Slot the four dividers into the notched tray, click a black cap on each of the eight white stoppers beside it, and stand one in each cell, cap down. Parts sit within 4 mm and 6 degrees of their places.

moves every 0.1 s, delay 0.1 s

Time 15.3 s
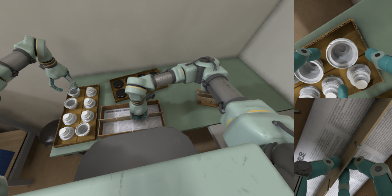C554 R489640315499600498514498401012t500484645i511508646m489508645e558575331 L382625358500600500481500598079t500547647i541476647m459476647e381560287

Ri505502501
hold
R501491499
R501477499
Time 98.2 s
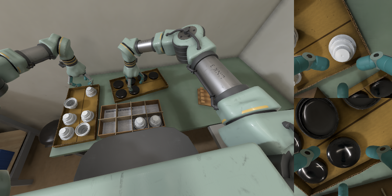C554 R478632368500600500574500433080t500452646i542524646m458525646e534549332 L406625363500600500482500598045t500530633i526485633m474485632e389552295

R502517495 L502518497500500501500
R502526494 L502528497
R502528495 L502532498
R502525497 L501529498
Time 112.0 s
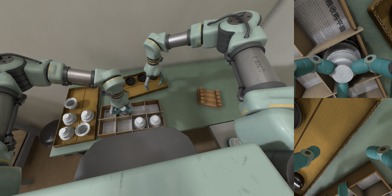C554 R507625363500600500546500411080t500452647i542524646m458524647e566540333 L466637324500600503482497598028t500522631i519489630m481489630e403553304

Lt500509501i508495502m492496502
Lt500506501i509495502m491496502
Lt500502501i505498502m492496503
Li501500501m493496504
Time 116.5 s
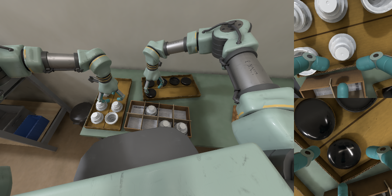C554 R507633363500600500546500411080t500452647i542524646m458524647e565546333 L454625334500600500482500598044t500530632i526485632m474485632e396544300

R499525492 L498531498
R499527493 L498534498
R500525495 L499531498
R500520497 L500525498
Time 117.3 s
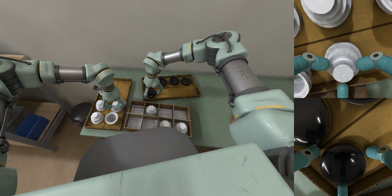C554 R506645361500600500546500411080t500452647i542524646m458523647e563554334 L453639334500600500482500598044t500530632i526485632m474485632e397554300

Rm500501499
hold
Rt500508500i493495500m507497500 Lt500494500i493504500m507504500
Rt500512500i490494500m510495500 Lt500491500i490506500m510506500
Rt500504500i495497500m505497500 Lt500495500i495503500m505503500
Rt500515496i480489494m520488494 Lt500495498i495503497m505503497
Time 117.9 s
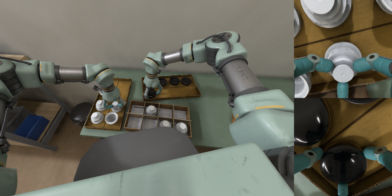C554 R506645361500600500546500411071t500457647i538522647m462522647e563554334 L453639334500600500482500598033t500524633i521488633m479488633e397554301

Rt500530489i463478483m537478483 Lt500497498i497502497m503502497
Rt500539483i454473473m546474473 Lt500497499i497502498m503502498
R500499499t500538484i455473474 L501499499t500497500i497502499m503502499
Rt500537485 Lt500496499i496502498m504502498
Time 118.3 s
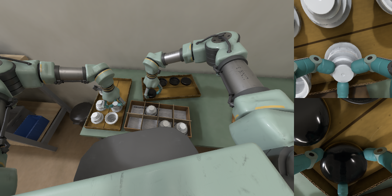C554 R506645361500600500546500411068t500459646i536522646m463521646e563554334 L453640334500600500482500598027t500522631i518489631m481489631e397554300

R500491499t500536485m545474474 L501491498i495503498m505503498
R500478499 L500478498t500495498i494504497m506504497
R500458498500500502500 L500459499500500498500
R500441497500501505500 L500442499501499496500t500494497i493504496m507504496
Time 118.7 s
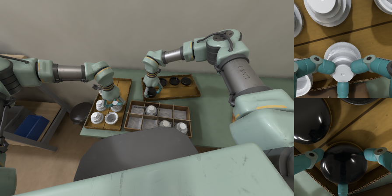C554 R506642361500600500546500411068t500459646i536523646m463521646e564552333 L453636333500600500482500598025t500521632i517489631m482490631e397553300

R499432493498502511500 L500434498502499489500t500493497i493505496m508504496
R498433489496503519500 L500436497504500480500t500493496i492505495
R497440485493505526500 L500443497505500473500t500493496i492506495m509505495
R496448484492506531500 L499451497506500469500
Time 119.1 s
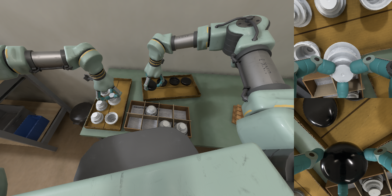C554 R505621359486599498544504410068t500459646i536523646m463521646e572542331 L454616334514599503481500598025t500520632i517489631m482489631e390544295

R495454484491506533500 L499457497506500467500t500492495i490506494m510506494
R496457483491506533500 L499460497506500466500
R496457483490506533500 L500462497506500466500t500491495i489507493m511507493
R496457483490505533500 L500462497507500466500
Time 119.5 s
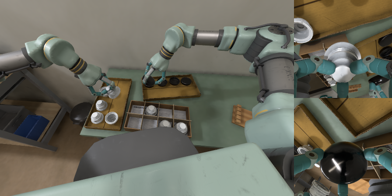C554 R502606353451587491535510407068t500459646i536523646m463521646e591546325 L455602333549587509481501598024t500520631i517489631m482489631e375549282

R495458484489505534500i456471474m546475474 L500463497507500466500t500490494i488508492m513508492
R495458483489504534500 L500463498507500466500i487508492
R495459483488504534500 L500463498507500466500t500489494i487509491m514508491
R494459483488504533500 L500463498507500466500t500489493i486509490m514508490
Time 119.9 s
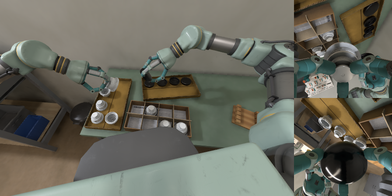C554 R499589347419557485525510404068t500459646i537522646m464521646e606557317 L456587333580558515482500598024t500519631i517490631m483490631e366561268

R494459484487503533500 L501463497506500466500t500488493m515509490
R493459483487502533500e510534486 L501464497506500465500t500488492i485509489m516509489e499534485
R488461483488502532500 L507465499506500467500
R478464482489501530500 L518468501506500469500t500487492i484510489
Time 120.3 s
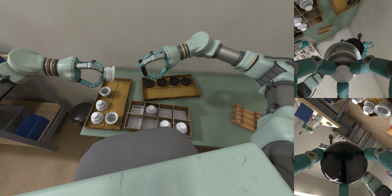C554 R497577343405527482520505402068t500459646i537522646m464521646e610566313 L456576332595527517482500598024t500519631i517490631m483490631e364569263

R470472483491501523500 L528475503505500476500t500487492i483511488m517510488
R465483486494500515500 L533484504503500485500
R471491490 L528492504t500486491i482511487m518511487
R481496493 L518496502500500497500
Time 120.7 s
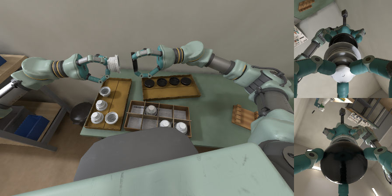C554 R487568338402501482518500402068t500459646i537522646m464521646e607575313 L465568334598502518482500598023t500519631i516490631m483490631e368579264

hold
hold
R500499498m544474474 Li483511488m519510487
hold
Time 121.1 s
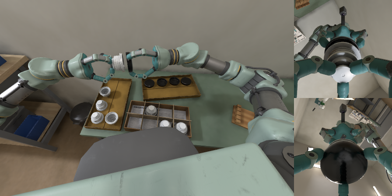C554 R484568337402500482518500402068t500459646i537522646m464521646e604577314 L468568334598500518482500598023t500519631i516490631m483490631e370580267

L501499499m518510487
hold
R499499498 L502499499
R496498498 L505499499
R494498497 L507499500
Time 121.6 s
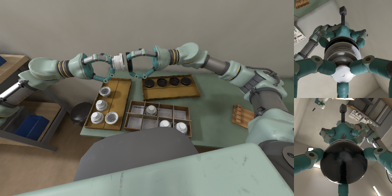C554 R484568337402500482518500402068t500459646i537522646m464521646e604577314 L468568334598500518482500598023t500519631i517490631m483490631e370580267

R493498498 L507499500
R495499498 L506499500
R497499498
hold
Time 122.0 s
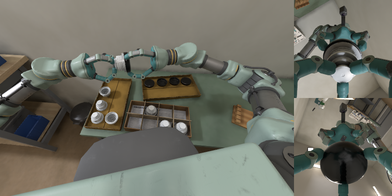C554 R482568337402500482518500402068t500459646i537522646m464521646e602577315 L470568335598500518482501598023t500519631i517490631m483490631e371581268

hold
R496499497 L505498499
R492499497 L509498500
R489499496 L512498501
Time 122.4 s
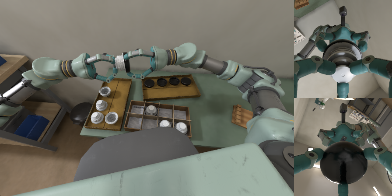C554 R482568337402500482518500402068t500459646i537522646m464521646e602577316 L471568335598500519481500598023t500519631i517490630m483490630e371580269

R487499495 L514499501
R487499495i455474475m544474475 L514499500t500485491i480512485m520512485
Lt500483490i478513483m522513483
R488498494 Lt500481489i477514482m523514482
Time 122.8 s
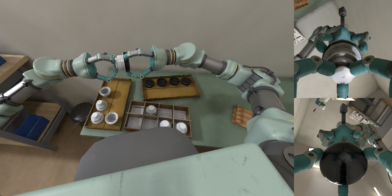C554 R481568337402500483517500402068t500458645i537521645m464521645e602577316 L471568336598501519481500598023t500519629i516490629m483490629e371580269

L513498498i476515481m524514481
Lt500481488
hold
R493499495 L509499497t500481489
R501499496 L501499496
R504499497 L497499495
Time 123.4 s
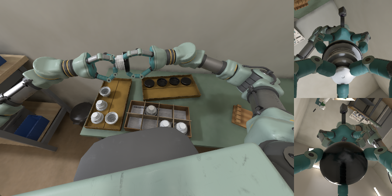C554 R481568337402500482518500402068t500459645i537522646m464520645e602577316 L471568335598500519481500598022t500518629i516490628m483490628e371581269

R504498498 L497498496
hold
Lt500482488i477514481m523514481
R503499500 Lt500483489i478514482m522513482
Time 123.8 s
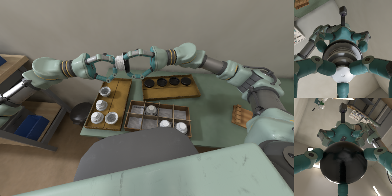C554 R482568337402500482518500402068t500459645i537522646m464520646e602577316 L470568335598500518482500598023t500519631i516489630m483490630e371581268

Lt500484489i480513483m521512483
Rt500528491i464478484m536480484 Lt500485490i481512485m520512485
Rt500510498i487492497m513492497
Rt500499500i501500500m499500500 Lt500486491i482512486m519511486
Rt500498500i502501500m499501500
Rt500497500i502501500m498501500
Rt500497500i502501500m498502500 Li482511486
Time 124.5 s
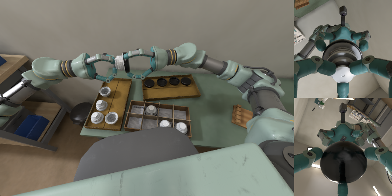C554 R482568337402500482518500402073t500456646i539524646m461522646e602577315 L470568335598500518482500598023t500519631i516490630m483490630e371581268

Rt500497500i502501500m498501500
Rm498501500
Rm498501500
hold
R502499499t500499501 L499499499
R515499502500500499500 L490499497
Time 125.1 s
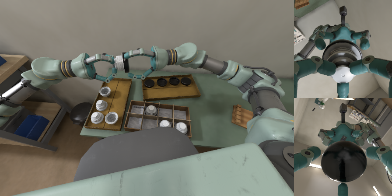C554 R482568337402500482518500402079t500453646i541525646m459523646e602577315 L470568335598500518482500598023t500519631i516489630m483490630e371581268

R530501506499500497500i501500501 L481500494500500502500
R545509514496501490500 L481507488499500508500
R554518521493501482500 L490514483497500516500
R556525527490502475500 L505521480496500523500
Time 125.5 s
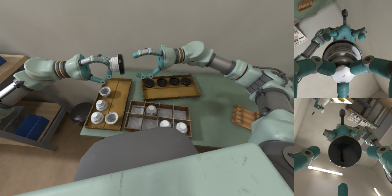C554 R492570340402506482518497402080t500452647i542525647m458524646e607575312 L465569333598505518482500598023t500519631i516489630m483490630e368579265

R556530531488503470500 L518524480495500527500
R554533532487505467500 L525526481495500529500
R553534533487507466500 L528527481494500529500
R552534532488509466500 L528527481494500529500
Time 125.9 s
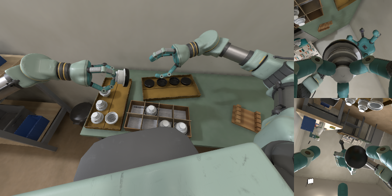C554 R510581350408535483510479403080t500452647i542525647m458524646e614564309 L470579327592534517482500598023t500519631i516489630m483490630e365567266

R552534532490510467500 L529527480495500529500
R552533532491511467500 L529527481495500530500
R552534532491512467500 L529527481495500530500
R551534532492514467500 L529527481495499530500
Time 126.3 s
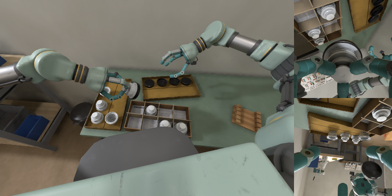C554 R528594361425564486489467406080t500452647i542525647m458524646e613555311 L479589320576563513483501598023t500519631i516489630m483490630e371553277

R550535532494515467500 L529527481495499530500
R550534531495516467500 L530528481495499530500
R549534531497516467500e476485517 L530528481495499529500t500486492i483512487e573463548
R549535531498517468500e474488518 L530528481495500529500e581467544
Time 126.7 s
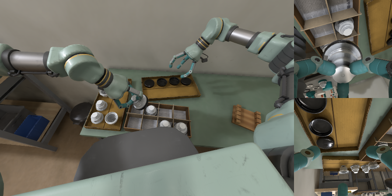C554 R548608373454589491457470415080t500452647i542525647m458524646e607548315 L489601313547588508482501598023t500519631i516489630m483490630e393536297

R549536531500518468500 L529528481495500529500
R548539531501518469500 L529529481495500529500m519510486
R545541530503518471500 L528529481495500528500
R535544523503514477500 L524528484496500524500
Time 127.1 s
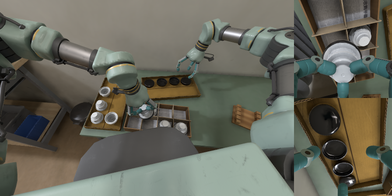C554 R563619383482598496436485425080t500452647i542525647m458524646e601547319 L497610308520598503482500598023t500519631i516490630m483490630e415530306

R523542515503509484500 L518524487497500518500
R510530506 L510516491t500486491i483511487m518510487
R503515502 L504508495499500505500
R499504499501501498500
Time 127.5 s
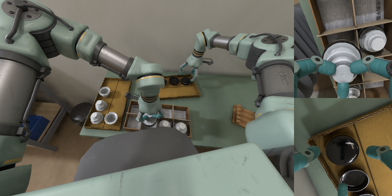C554 R571632388499600499427499432080t500452647i542525647m458524646e594551323 L502617304501600500481500598023t500519631i516490630m483490630e437529311

hold
hold
hold
hold
hold
